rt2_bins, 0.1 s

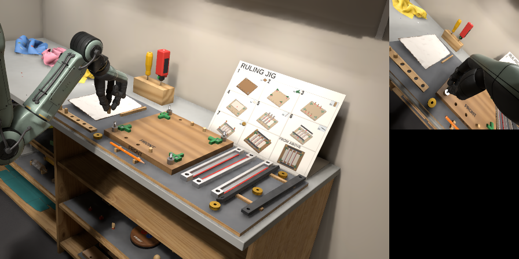R 484 38 888, 5 2 -100, 97 24 6, 0, tips 20 45 148, 31 61 149, 8 66 150, -13 51 68. Base. Camera -309 -936 1406, 72 55 -42, 64 -76 12

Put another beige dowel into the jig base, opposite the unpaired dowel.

0 131 110 123 128 128 128 255 128 128 128 128 128 128 128 128 128 128 128 128 128 128 128
